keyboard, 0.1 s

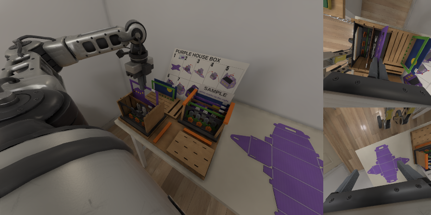R 437 57 -77, 0 100 0, -73 0 68, 110. L -85 282 417, -1 100 1, 59 0 81, 2. Base. Head 43 45. Camera 483, 0 71 71, 100 0 0

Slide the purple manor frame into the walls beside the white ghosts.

L> a1 f17 x2
